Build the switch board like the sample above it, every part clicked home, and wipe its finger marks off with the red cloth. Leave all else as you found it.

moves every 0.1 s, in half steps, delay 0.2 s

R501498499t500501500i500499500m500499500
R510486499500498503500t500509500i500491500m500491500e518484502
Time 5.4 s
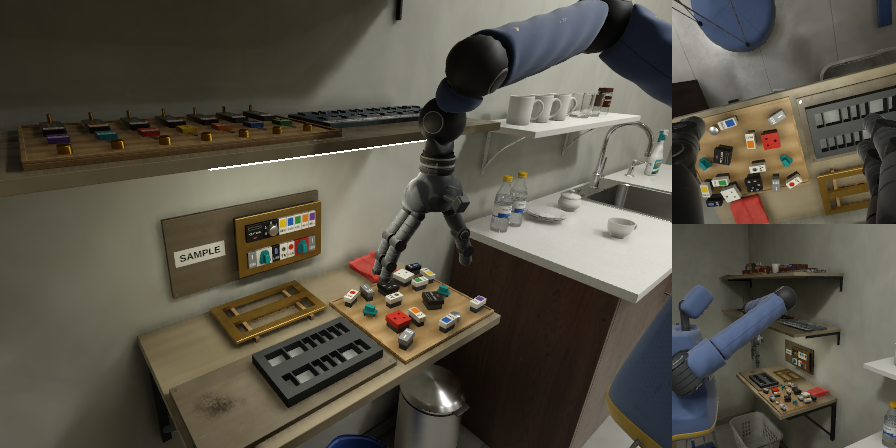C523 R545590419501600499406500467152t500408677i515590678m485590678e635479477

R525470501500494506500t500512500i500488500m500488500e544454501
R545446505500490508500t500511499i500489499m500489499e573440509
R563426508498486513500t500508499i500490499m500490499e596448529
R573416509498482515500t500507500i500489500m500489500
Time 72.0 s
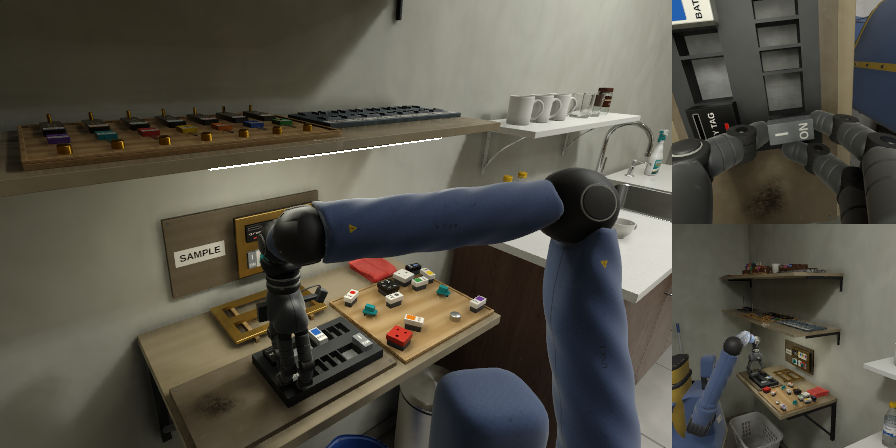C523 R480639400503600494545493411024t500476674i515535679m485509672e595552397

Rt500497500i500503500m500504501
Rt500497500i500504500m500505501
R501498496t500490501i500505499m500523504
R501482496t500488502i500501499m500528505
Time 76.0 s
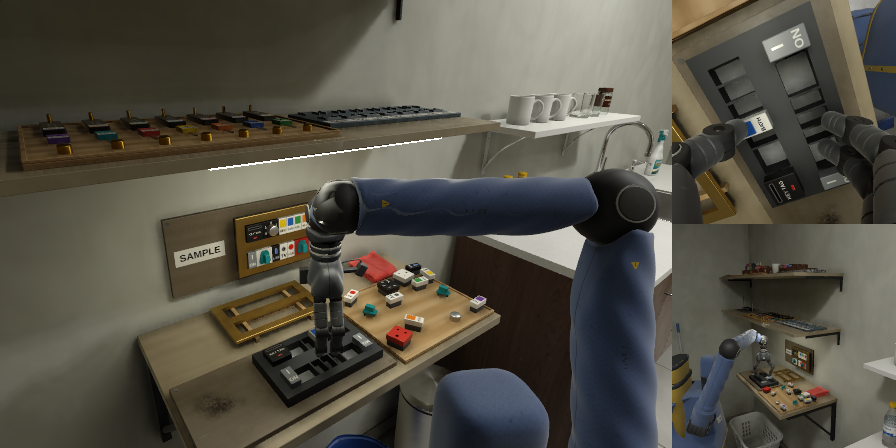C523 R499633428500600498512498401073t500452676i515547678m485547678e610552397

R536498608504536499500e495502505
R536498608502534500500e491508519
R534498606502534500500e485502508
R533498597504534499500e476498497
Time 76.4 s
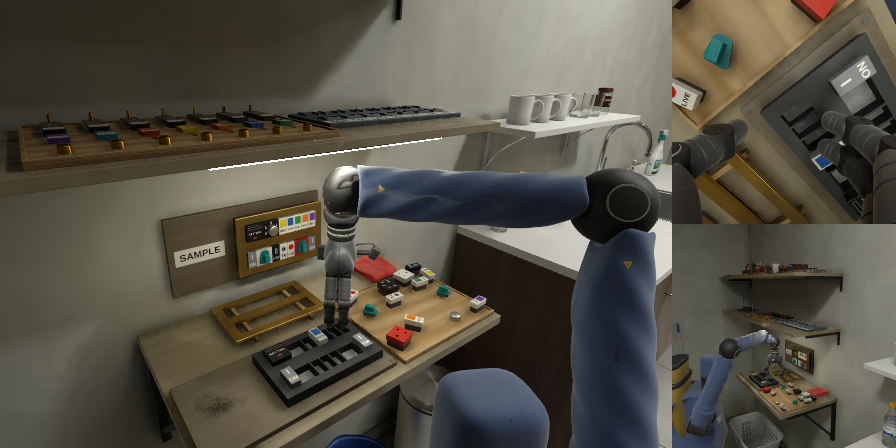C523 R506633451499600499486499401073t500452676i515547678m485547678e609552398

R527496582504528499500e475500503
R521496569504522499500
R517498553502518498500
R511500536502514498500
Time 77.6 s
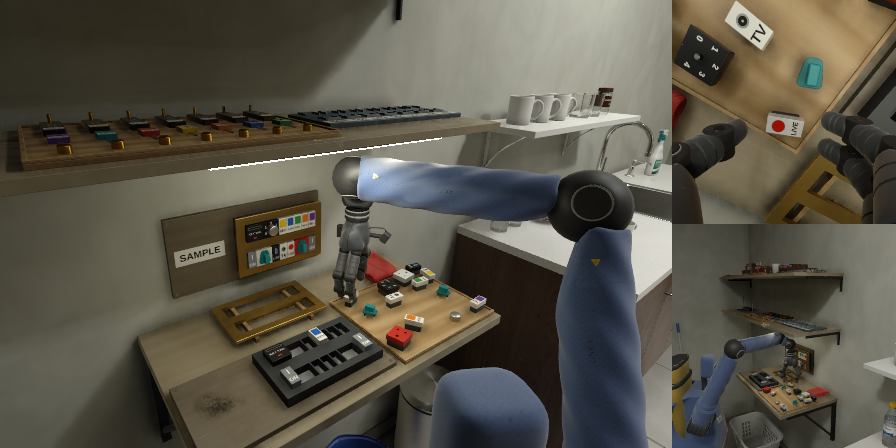C523 R515634475500600500460500408073t500452676i515547678m485547678e603554401

R496534499t500512500i500488500m500488500
R496530499t500512500i500488500m500488500
R496522497t500504499i500496499m500497499
R498512498t500516496i500487497m500488497
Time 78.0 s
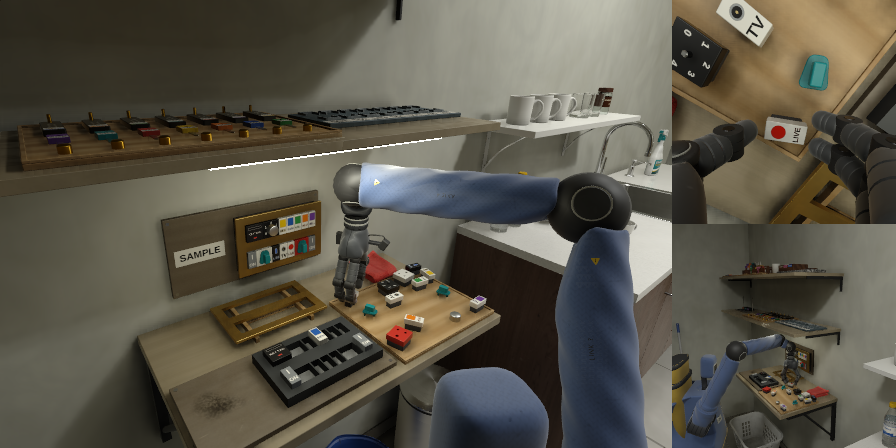C523 R514641476500600500460500408047t500465677i515534678m485534678e606556406

Rt500502500i500498500m500498500
Rt500512497i500490498m500490498
Rt500520493i500486496m500481495
R498500498t500522492i500485495m500480494
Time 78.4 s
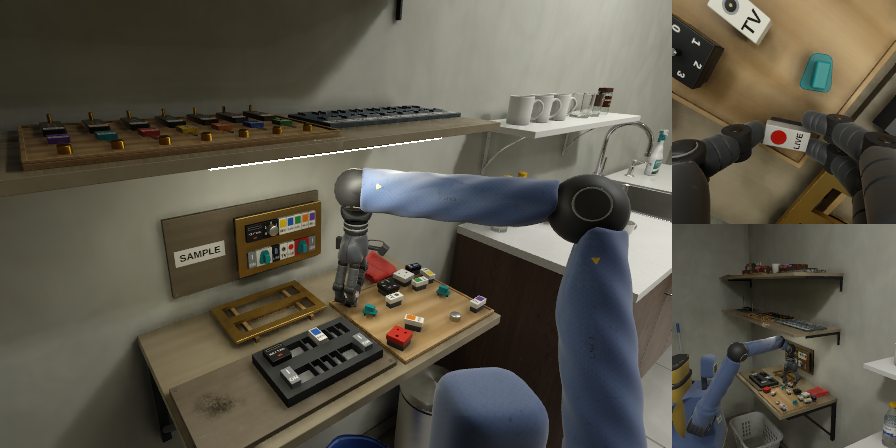C523 R514643476500600500460500408036t500470676i515527677m485532678e607557407

Rt500518495i500491498m500481496
Rt500512497i500502502m500484497
Rt500507499i500507503m500487498
R499498496t500504499i500509503m500489498
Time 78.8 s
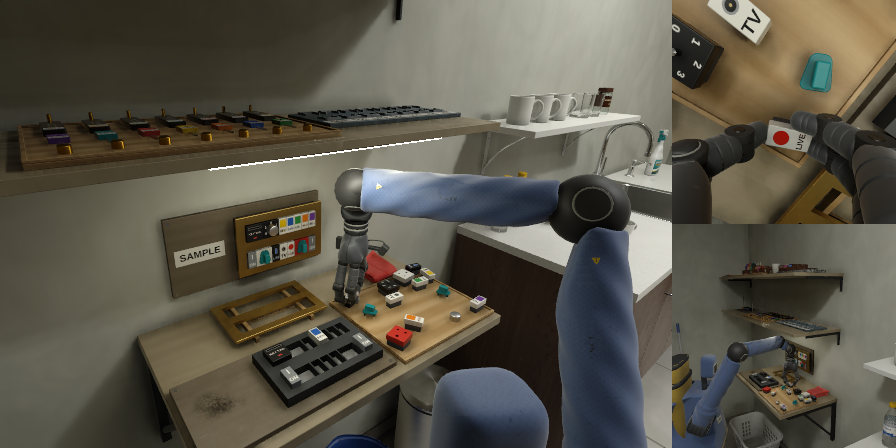C523 R514643476500600500460500408028t500474675i515516675m485533678e607557407

R496492487500494500500t500502499i500509502m500491498
R493480475500488500500t500501500m500492499
R492466457500476500500t500501500m500493499
R489458436500466500500t500501500m500495499e501474448
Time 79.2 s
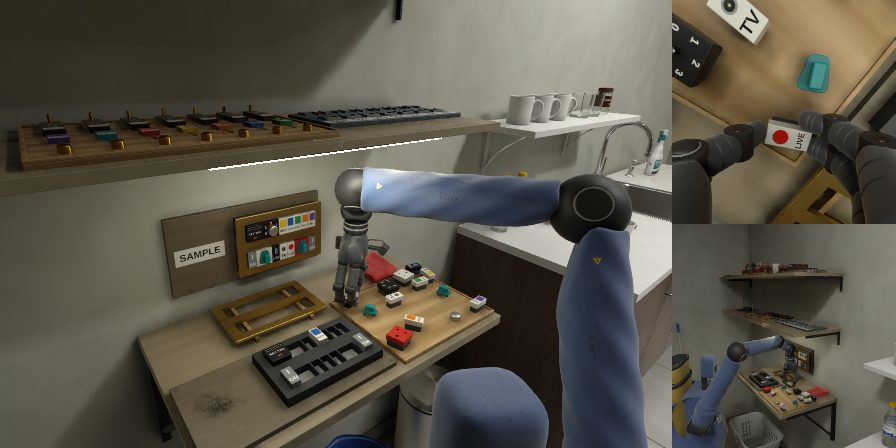C523 R514641474500600500464500407035t500472676i515525677m485533678e608556406

R485462415500454500500t500501500i500501500
R481468401500444500500i500501500
R480480392500440500500t500500499i500502500m500496499
R479488390500438500500m500497499e528492475
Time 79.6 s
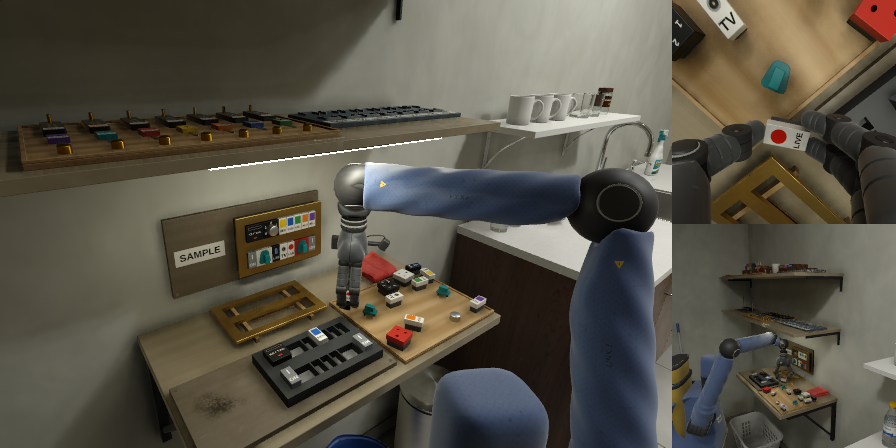C523 R511634457500600500496500400037t500470677i515527677m485532678e610550393

R481492390500438500500t500501500e526496483
R480492396498442500500t500504499i500498500m500495499e523494481
R481492405498448500500t500508498i500495499m500492498e519500496
R485494417498454500500t500513496i500492498m500489497e515504508
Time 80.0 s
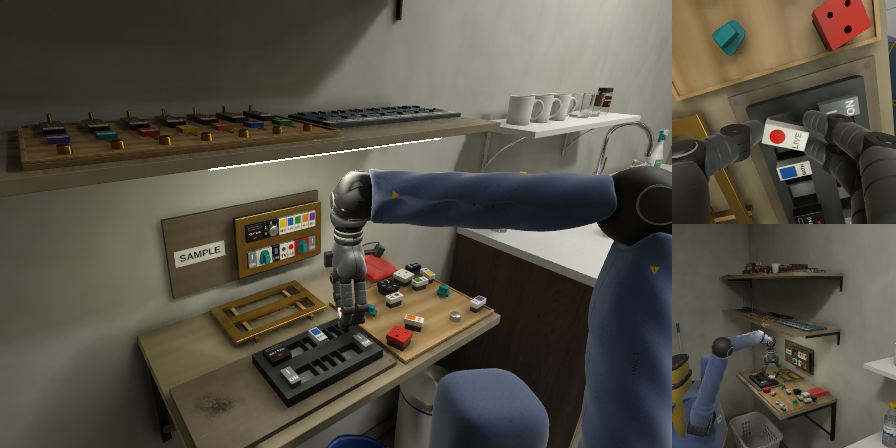C523 R507632434500600501540501408038t500469677i515528677m485531678e615548387

R488496438498464500500t500511497
R489496450498472500500t500507498i500498499m500491498
R491498464498482500500t500504500i500502501m500492499e505502507
R495500477498488500500t500502500i500504501m500493499e506506517
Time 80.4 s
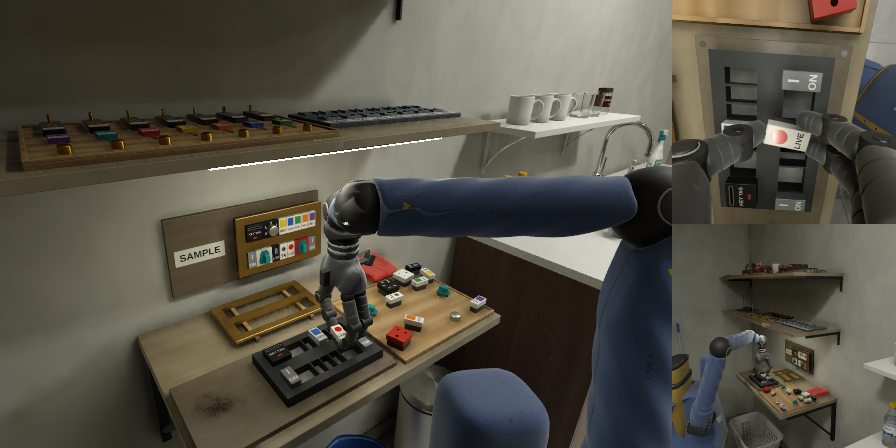C523 R505631420500600501564501423032t500472676i515521676m485532678e617548385

R497500490t500501500i500504502m500494499e506506515
Ri500504501m500495499e503504508
R498498498500500500500t500501500m500496499
Ri500502500
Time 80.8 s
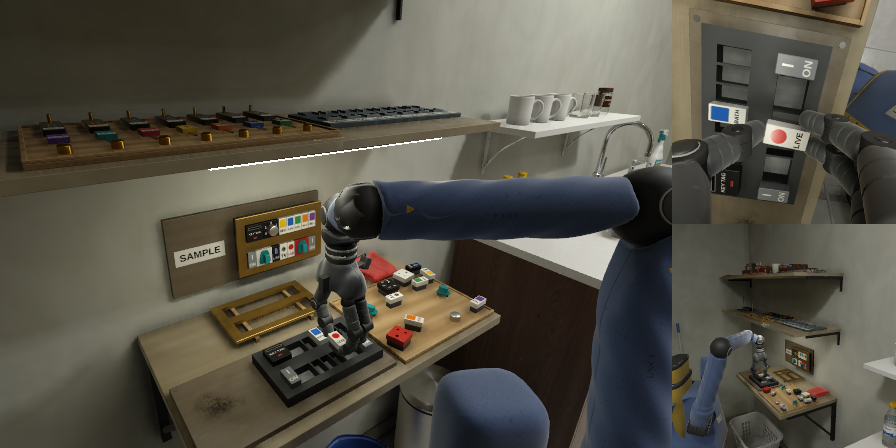C523 R504631417500600500568500427036t500470677i515525677m485532678e617549387

Ri500502500m500497499
R498500498500494500500t500501499
R500502498500488498500
R500508498500490498500
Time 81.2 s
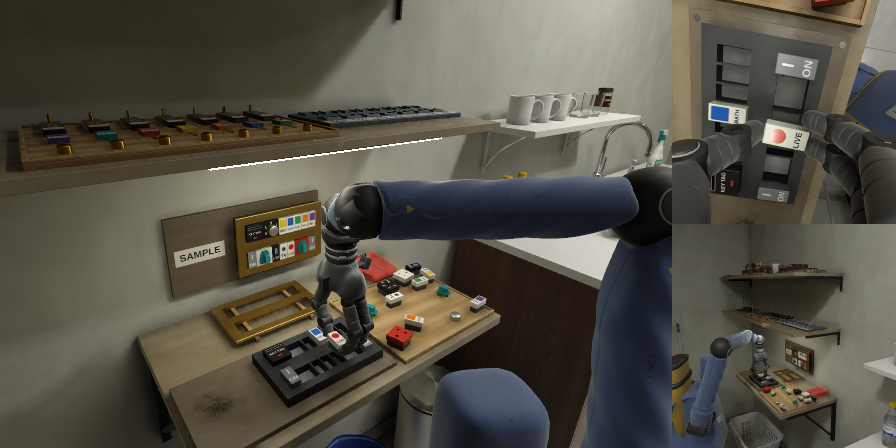C523 R504631417500600500569500428038t500469677i515528678m485532678e618549387

R498514498t500504499i500498500m500495499
R498514500t500508498i500495499m500492498
R498510498t500511497i500493498m500490497
R499506496m500490498
